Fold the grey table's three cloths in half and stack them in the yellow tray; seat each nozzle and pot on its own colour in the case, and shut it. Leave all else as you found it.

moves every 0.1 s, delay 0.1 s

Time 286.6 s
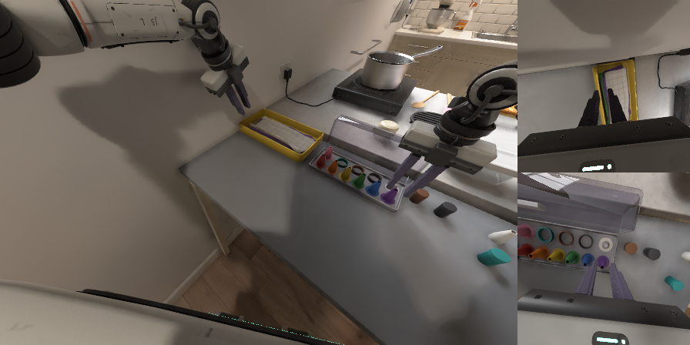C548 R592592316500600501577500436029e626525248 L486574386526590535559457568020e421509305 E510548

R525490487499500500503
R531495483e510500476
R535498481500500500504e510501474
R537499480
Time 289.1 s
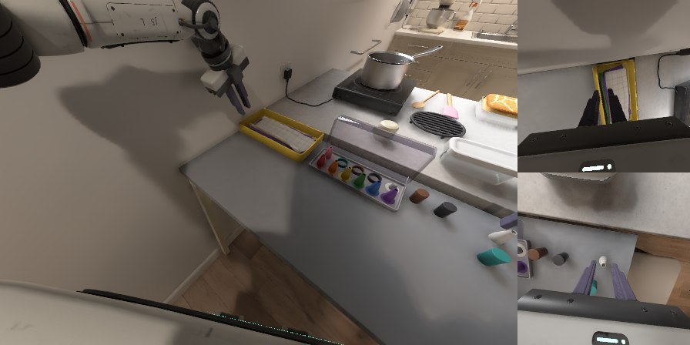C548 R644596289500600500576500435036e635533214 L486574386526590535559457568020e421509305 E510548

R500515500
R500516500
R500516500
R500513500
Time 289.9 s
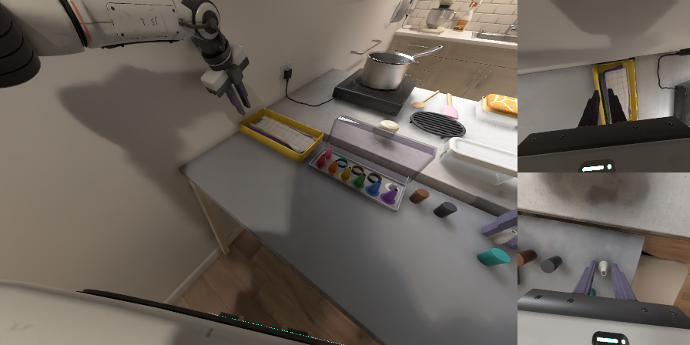C548 R644605289500600500577500436036e635535214 L486574386526590535559457568020e421509305 E510548

R500500500500500500497
hold
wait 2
R500500500500500500497
hold
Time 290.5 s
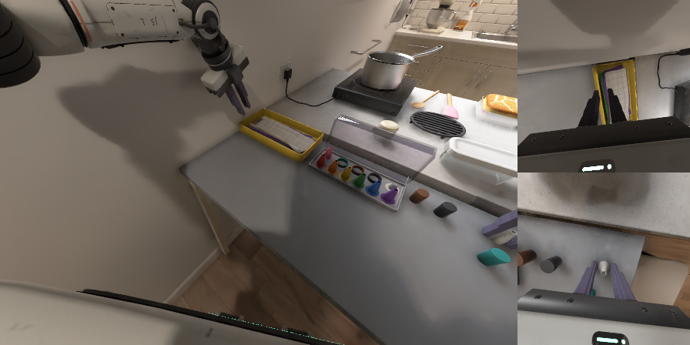C548 R644605289500600500577500436030e635535214 L486574386526590535559457568020e421509305 E510548

R500500500500500500497
hold
R500500500500500500497
hold
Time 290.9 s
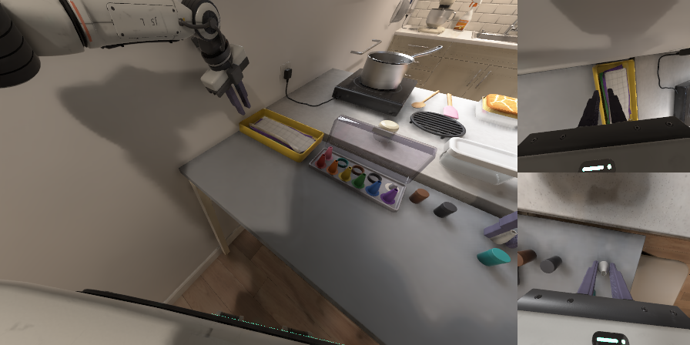C548 R644605289500600500577500436024e635535214 L486574386526590535559457568020e421509305 E510548

R500500500500500500497
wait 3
R500497500
R500494500
R500489500
R500484500500500501500
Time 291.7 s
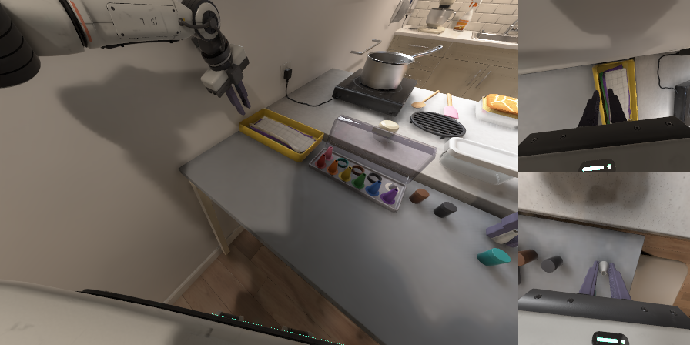C548 R644604289500600500577500436024e635534214 L486574386526590535559457568020e421509305 E510548

R499480501
R498479502
R495479505
R491481508499501500500e498490509
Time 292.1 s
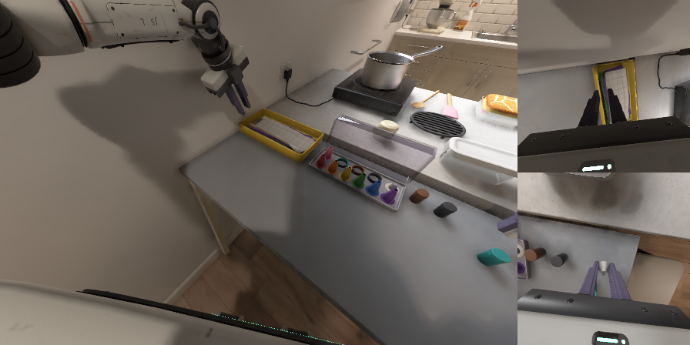C548 R643595290499600500577501436024e635533215 L486574386526590535559457568020e421509305 E510548

R485484513e499490513
R479488518
R474495521
R471498525
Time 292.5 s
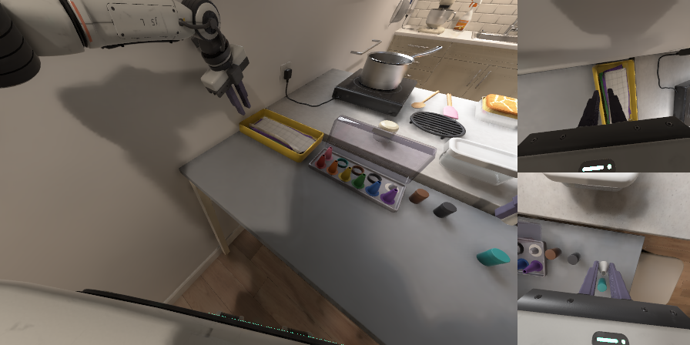C548 R635589296500600500576500435024e634530223 L486574386526590535559457568020e421509305 E510548

R469499527
R468500527
R468500527
R468500528e490491528
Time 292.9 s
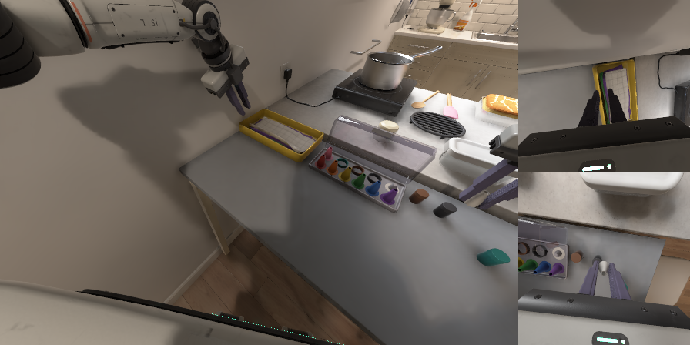C548 R622589307500600499576500435024e631527235 L486574386525590535559457568020e421509305 E510548

R468500527
R469500526
R471503525
R474505523
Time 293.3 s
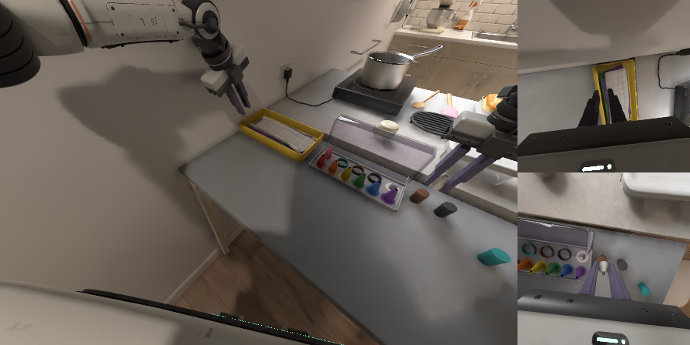C548 R608589319500600499576500435024e625524248 L486574386525590535559457568020e421509305 E510548

R479508517
R485509513
R490507508
R495504505
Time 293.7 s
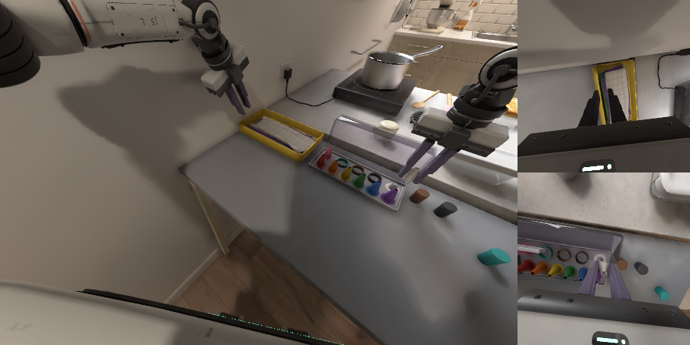C548 R600592326500600499576500435024e621525255 L486574386525590535559457568020e421509305 E510548

R498502502
hold
hold
R500500500
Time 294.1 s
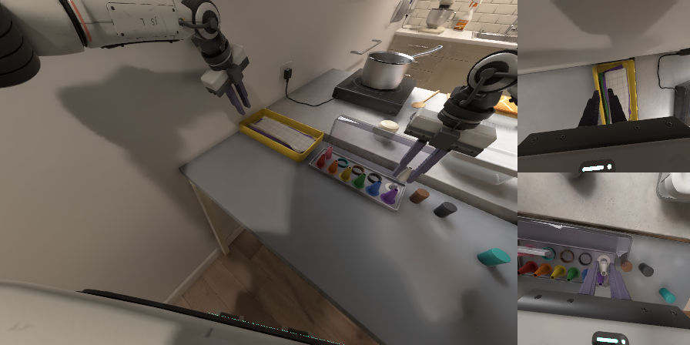C548 R599593327500600500576500435024e621525255 L486574386526590535559457568020e421509305 E510548

hold
R499502500
R499503499501499500500
R499505499
R500505499
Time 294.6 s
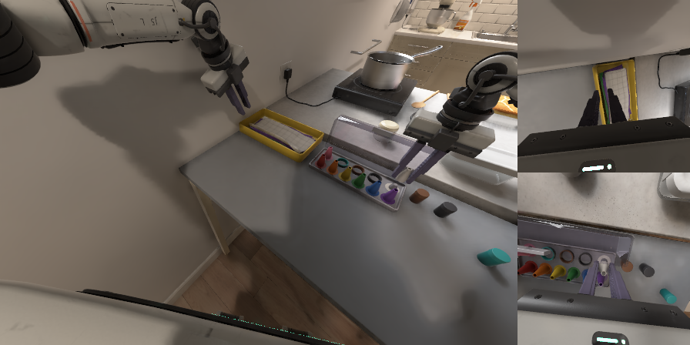C548 R599594327500600501577501436024e622525255 L486574386526590535559457568020e421509305 E510548

R500506499
R500506500
R500506500
R500506500
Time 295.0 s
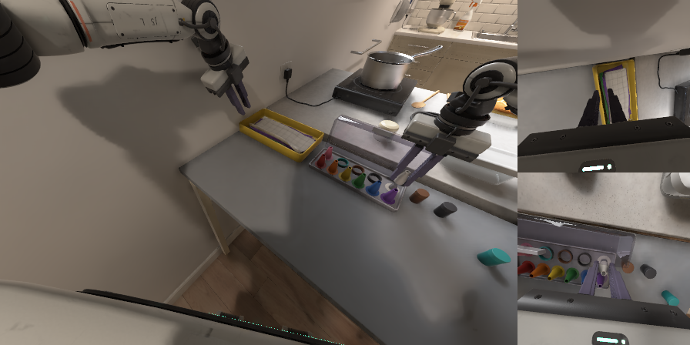C548 R599596327499600500577501436024e622526255 L486574386526590535559457568020e421509305 E510548

R500506500
R500505500
R500505500
R500506500
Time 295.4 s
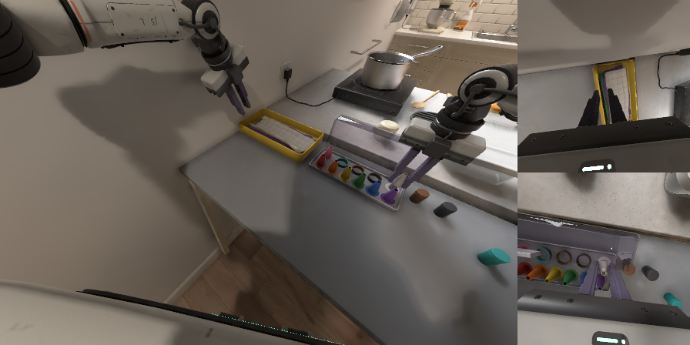C548 R598599327499600501577501436024e622527255 L486574386526590535559457568020e421509305 E510548

R500506500
R500506500
R500505500
R500505500
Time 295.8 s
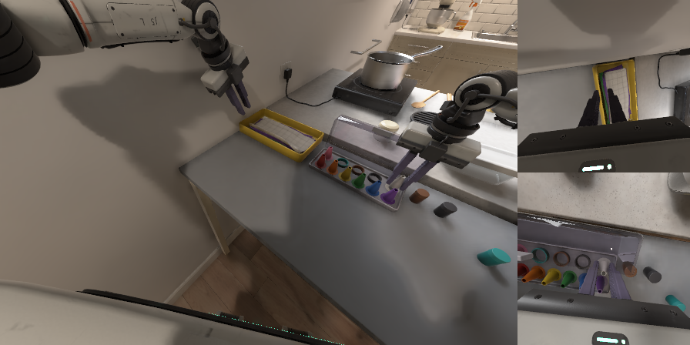C548 R599601327500600500577501436024e622528255 L486574386526590535559457568020e421509305 E510548

R500505500
R500504500
R500503500
R500502500
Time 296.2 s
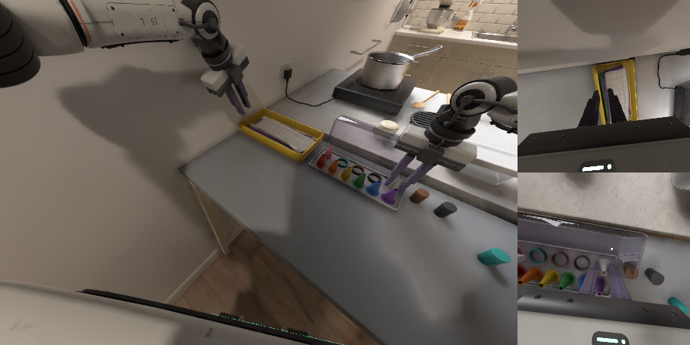C548 R599603327499600500577501436024e622529255 L486574386526590535559457568020e421509305 E510548

hold
hold
R500501500500500500504
hold
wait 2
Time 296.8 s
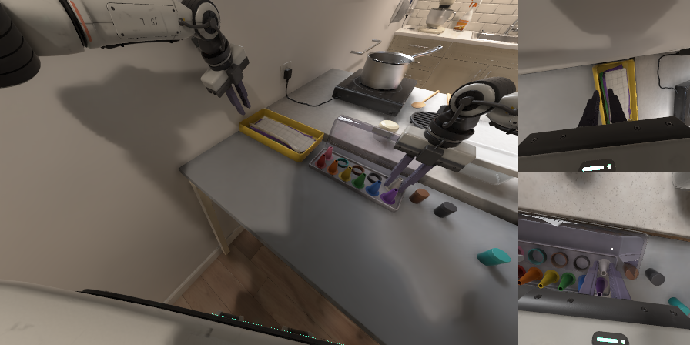C548 R599603327500600501577501436024e622529255 L486574386526590535559457568020e421509305 E510548

hold
hold
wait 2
R500498500
R500495500e499494501
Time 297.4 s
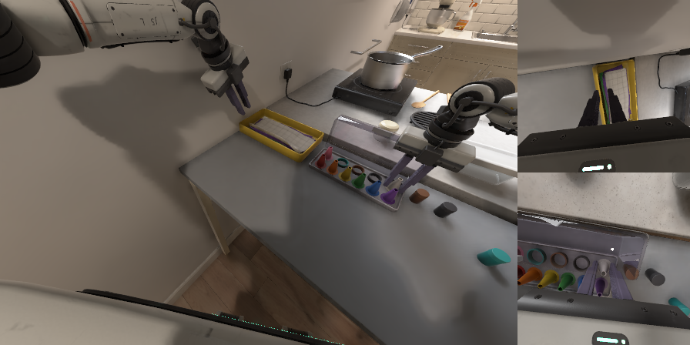C548 R599603327500600500577501436028e622529255 L486574386526590535559457568020e421509305 E510548

R500490500
R500485500500500499500
R500482500
R502480499499500500503
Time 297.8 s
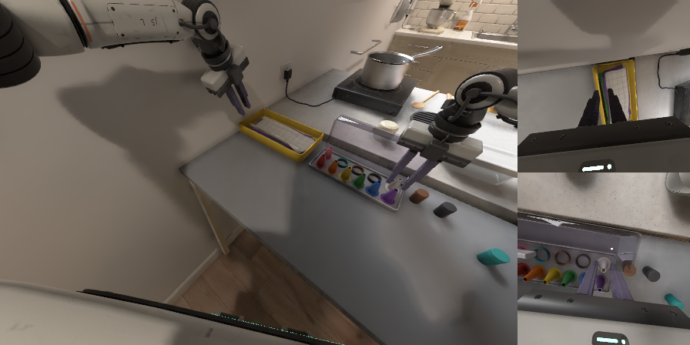C548 R598598327500600501577500436028e622526255 L486574386526590535559457568020e421509305 E510548

R506481496
R510483492500500500509
R515489488
R519495486500500500504
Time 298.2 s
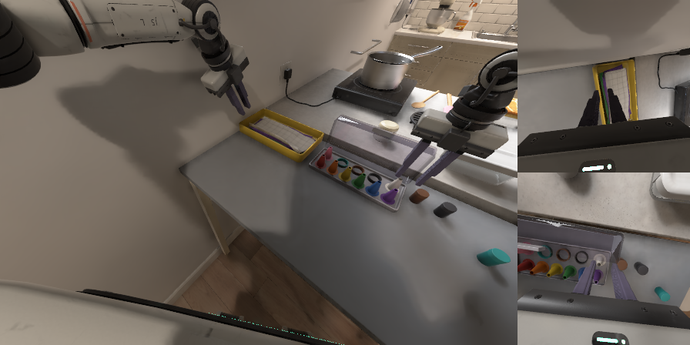C548 R603591323500600500577500436037e624524251 L486574386526590535559457568020e421509305 E510548

R520501486
R517505488
R511506491
R507505495
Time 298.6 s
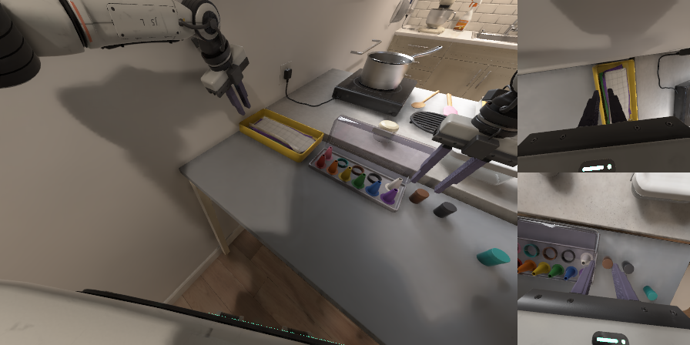C548 R610592318500600500577500436041e627526245 L486574386526590535559457568020e421509305 E510548

hold
hold
hold
R500501500
R501503499
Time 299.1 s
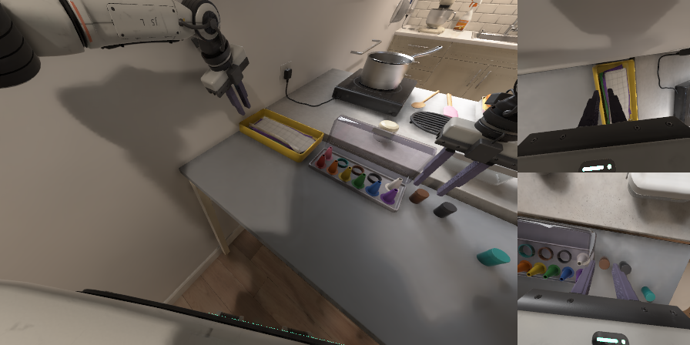C548 R611593318500600500577500436041e627526244 L486574386526590535559457568020e421509305 E510548

R501506499
R501509499
R501512499
R501515499
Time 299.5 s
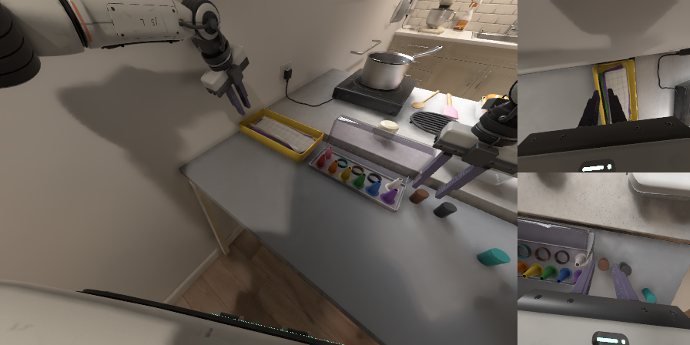C548 R611597317500600500577500436041e628527244 L486574386526590535559457568020e421509305 E510548

R500515499
R500514500500501500500
R500510500
R500507500
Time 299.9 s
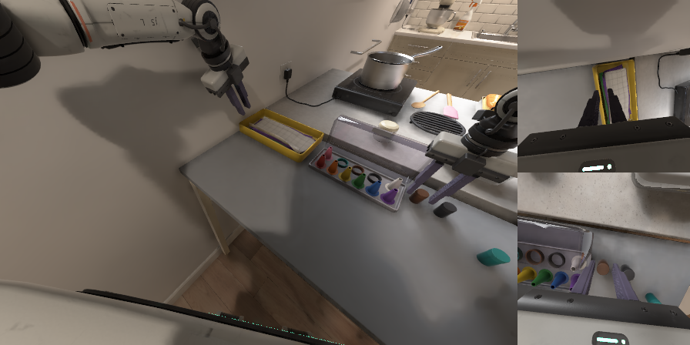C548 R611602317500600500576500435041e628529244 L486574386526590535559457568020e421509305 E510548

hold
hold
R500500500500500500497
hold
hold
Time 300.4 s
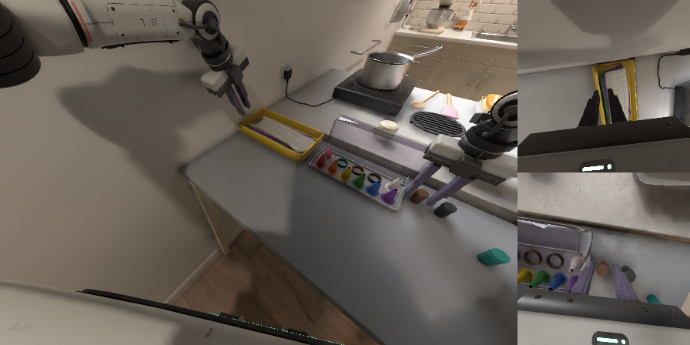C548 R611603317500600500576500435041e628530244 L486574386526590535559457568020e421509305 E510548

hold
R500500500500500500497
hold
R500500500500500500497
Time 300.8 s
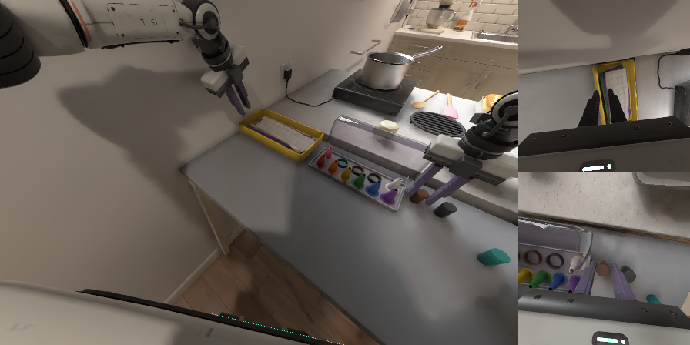C548 R611603317500600500576500435035e628530244 L486574386526590535559457568020e421509305 E510548

hold
R500500500500500500497
hold
R500500500500500500497
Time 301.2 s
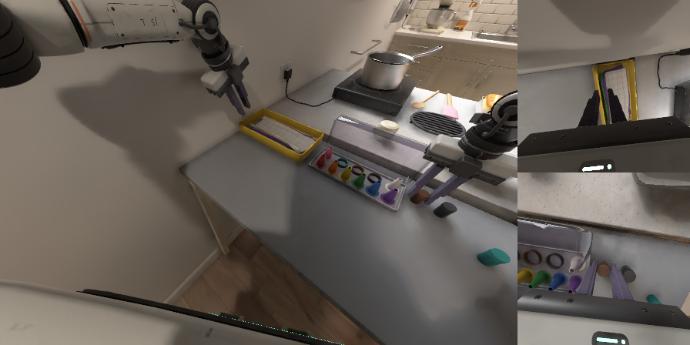C548 R611603317500600500576500435028e628530244 L486574386526590535559457568020e421509305 E510548

hold
hold
R500500500500500500497
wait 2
R500497500
R500494500
R500489500
R500484500
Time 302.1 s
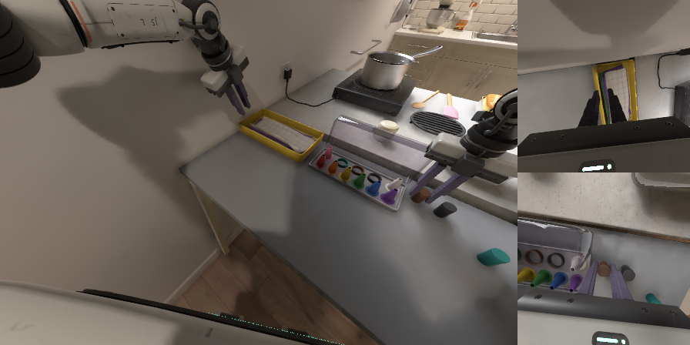C548 R611601317500600500576500435028e628529244 L486574386526590535559457568020e421509305 E510548

R499480501e498489502
R498478503e497488503
R494479505500499500500
R490482508
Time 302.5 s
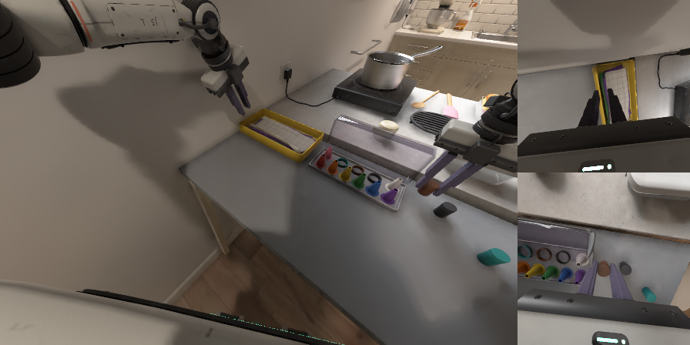C548 R610592318500600500577500436028e627525245 L486574386525590535559457568020e421509305 E510548

R484486513
R478490519
R472495523
R469498525
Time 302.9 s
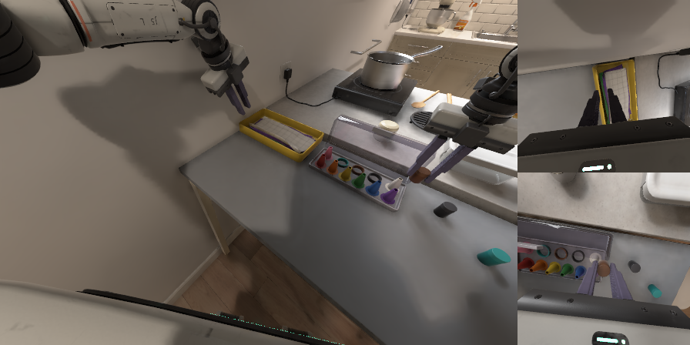C548 R601587326500600500577500436028e622522254 L486574386525590535559457568020e421509305 E510548

R468500526
R468501526
R470502525
R473504523
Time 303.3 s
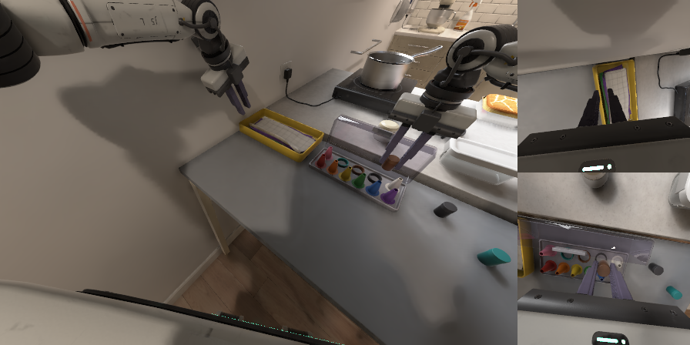C548 R587587337500600499577500436028e612522266 L486574386525590535559457568020e421509305 E510548

R478509519
R483512515
R490514509
R495515505
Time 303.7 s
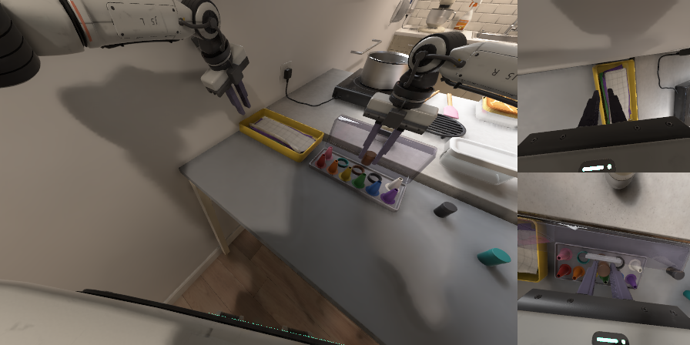C548 R579592343500600500577500436028e605524273 L486574386525590535559457568020e421509305 E510548

R497514502
R499512501
R500508500
R501506500
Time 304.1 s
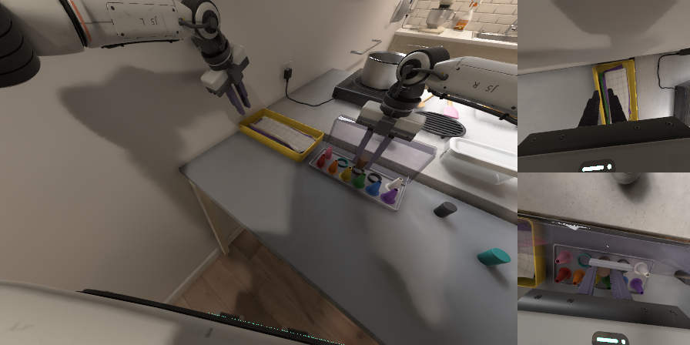C548 R579597344500600500577500436028e605526274 L486574386526590535559457568020e421509305 E510548

hold
hold
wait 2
R500501499
R500502499
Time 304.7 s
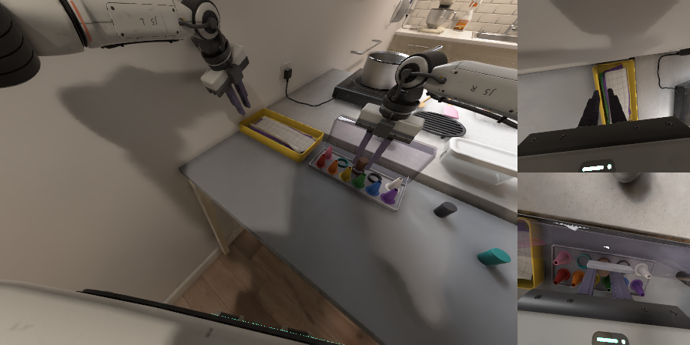C548 R579598344500600500577500436028e605527274 L486574386526590535559457568020e421509305 E510548

R500503499
R500504500
R500504500
R500503500
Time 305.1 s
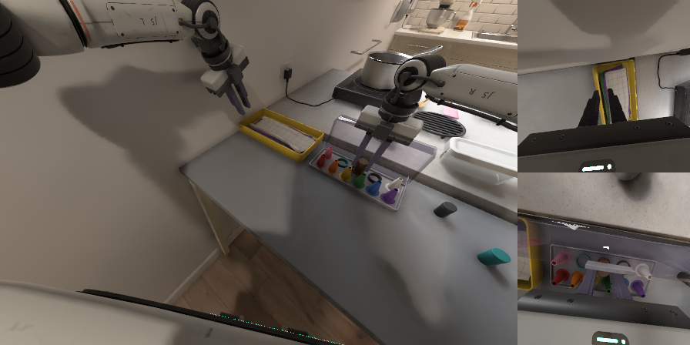C548 R579600344500600500577500436028e605528273 L486574386526590535559457568020e421509305 E510548

R500503500
R500503500
R500503500
R500503500
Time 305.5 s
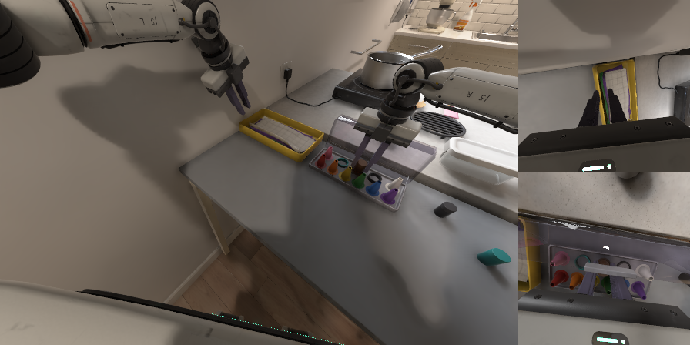C548 R579601344500600500577500436028e605528274 L486574386526590535559457568020e421509305 E510548

R500503500
R500504500
hold
R500500500
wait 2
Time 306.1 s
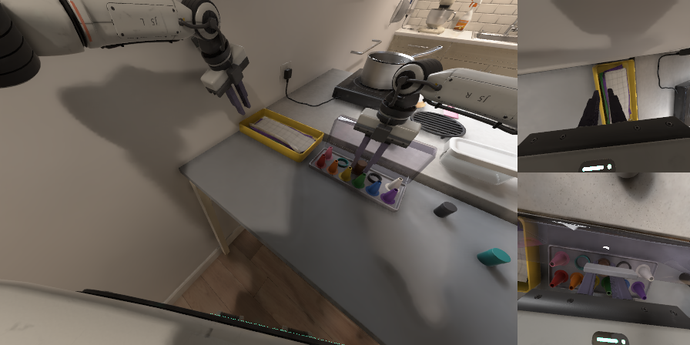C548 R579601344500600500577500436028e605528274 L486574386526590535559457568020e421509305 E510548

hold
hold
hold
R500500500500500500505
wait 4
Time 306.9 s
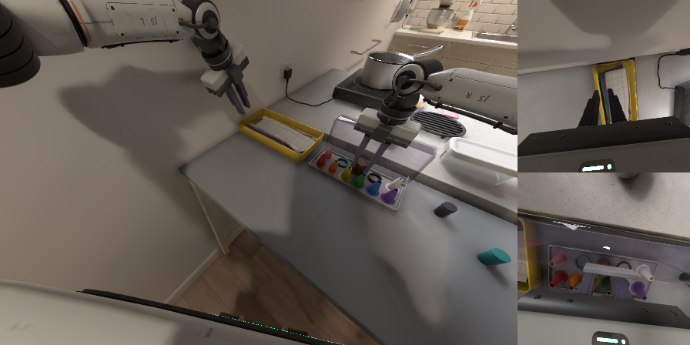C548 R579601344500600500577500436033e605528274 L486574386526590535559457568020e421509305 E510548

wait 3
R500498500
R500495500
R500490500
R500485500
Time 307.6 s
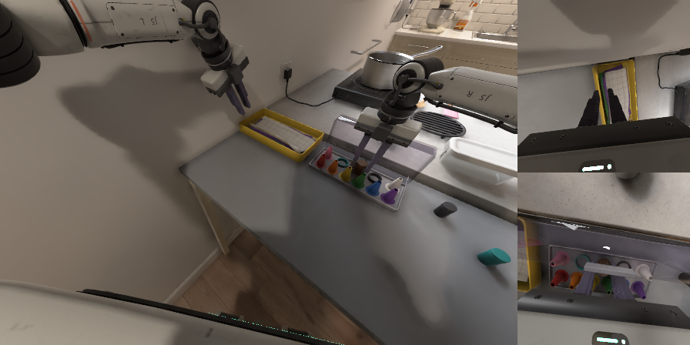C548 R579600344500600500577500436033e605527273 L486574386526590535559457568020e421509305 E510548

R502482499
R505481496
R510484491
R515487486500501500503
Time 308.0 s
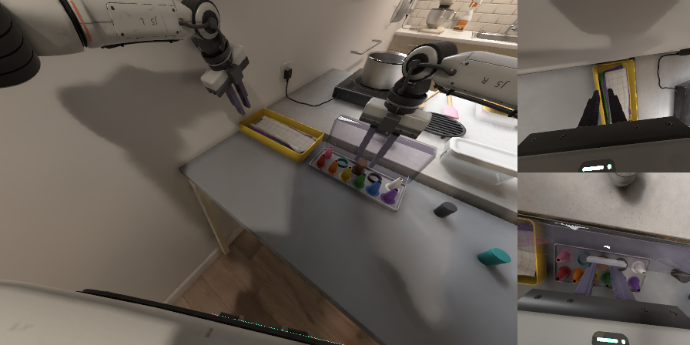C548 R580592343500600500577500436033e607524271 L486574386526590535559457568020e421509305 E510548

R522492480
R528495476500500501504
R531498473
R532499472499500500505
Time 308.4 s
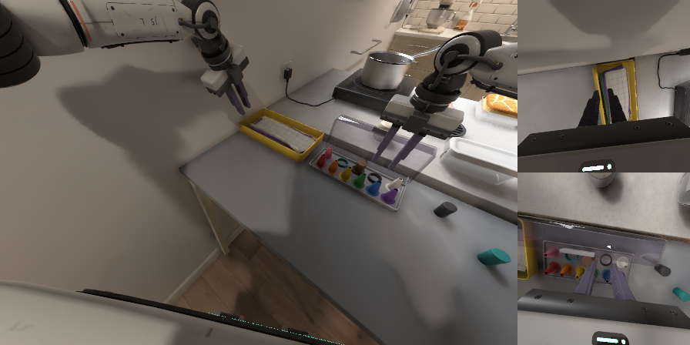C548 R591589333499600501576501435033e617524260 L486574386526590535559457568020e421509305 E510548

R532500471
R533500471499500500507
R533500471
R532501472
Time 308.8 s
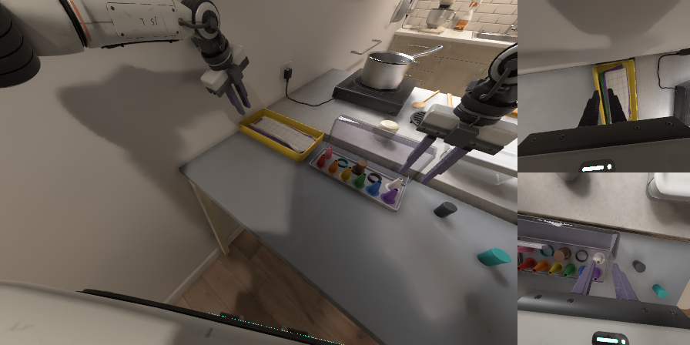C548 R605589321499600500576500435040e626525247 L486574386526590535559457568020e421509305 E510548

R530503473e513503470
R527506476e510501473
R521508481e507503480
R516509486
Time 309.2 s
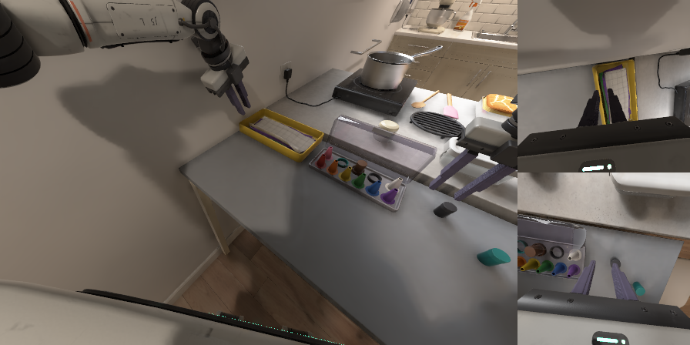C548 R617590310499600500576500435040e631527235 L486574386526590535559457568020e421509305 E510548

R510508491
R506506495
hold
hold
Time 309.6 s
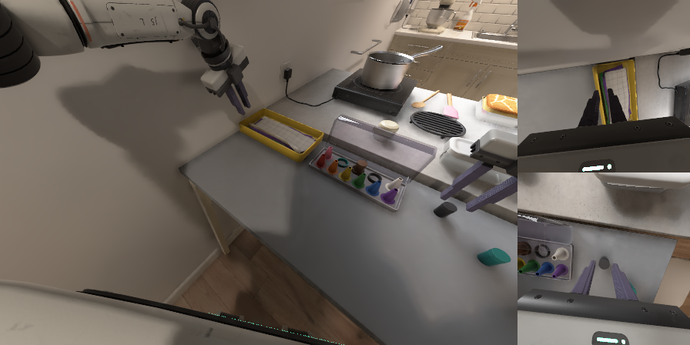C548 R621593306499600500576500436040e632528232 L486574386526590535559457568020e421509305 E510548

R500500500
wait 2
R500501500
R500503500
R500506500501500499500
R500508500
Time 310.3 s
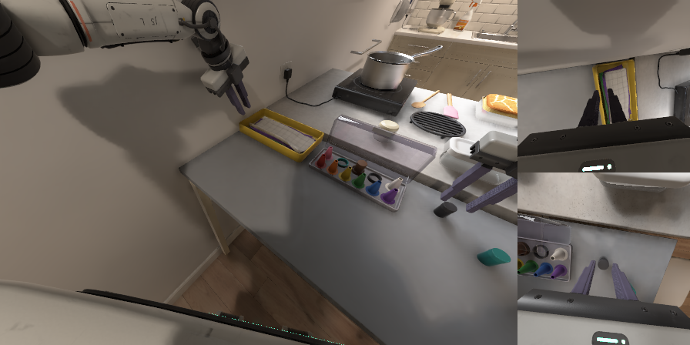C548 R622594306500600500576500435040e632529232 L486574386526590535559457568020e421509305 E510548

R499511501
R499514501
R500514500
R501513500
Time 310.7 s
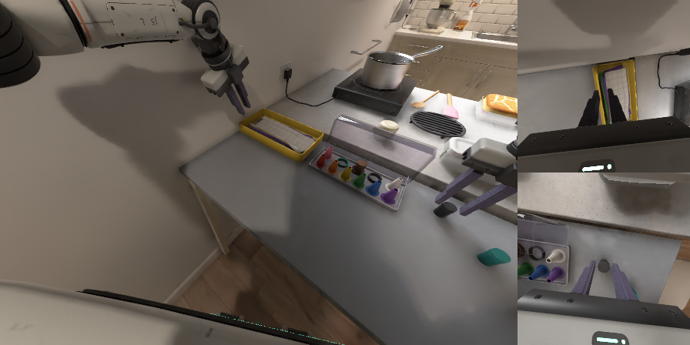C548 R621599307500600500576500435040e632530232 L486574386526590535559457568020e421509305 E510548

R500509500
R500506500
hold
hold
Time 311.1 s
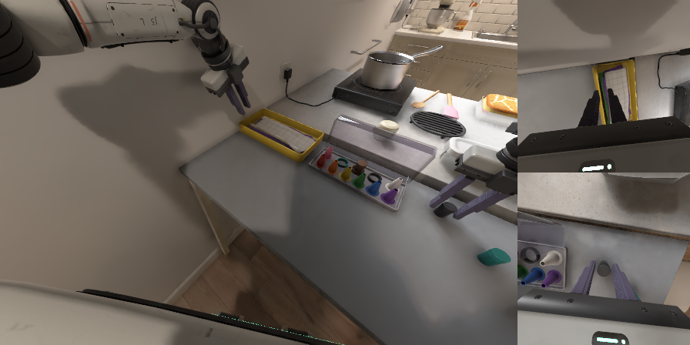C548 R621603307500600500576500435040e632531232 L486574386526590535559457568020e421509305 E510548

R500500500500500500497
hold
hold
hold
R500500500500500500497
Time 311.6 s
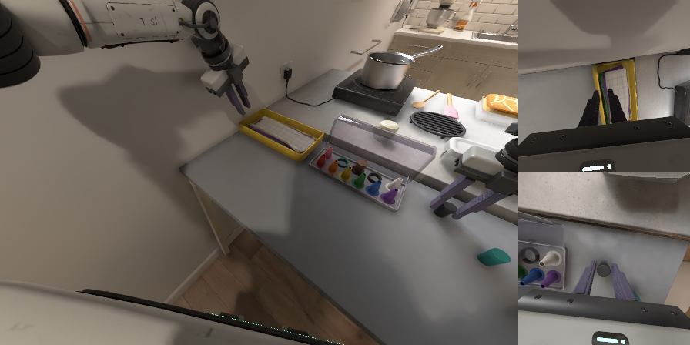C548 R621603307500600500576500435037e632531232 L486574386526590535559457568020e421509305 E510548

hold
R500500500500500500497
hold
R500500500500500500497
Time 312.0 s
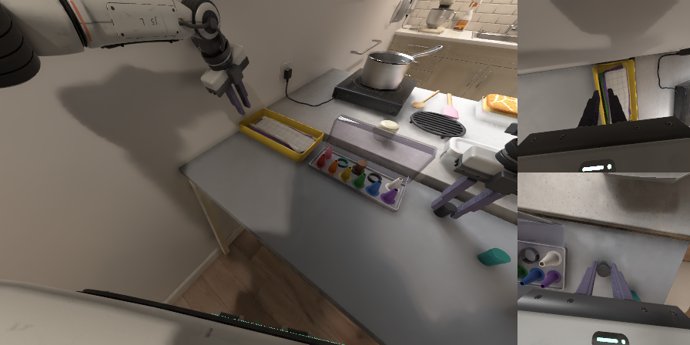C548 R621603307500600500576500435031e632531232 L486574386526590535559457568020e421509305 E510548

hold
R500500500500500500497
hold
R500500500500500500497
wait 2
R500497500
R500494500
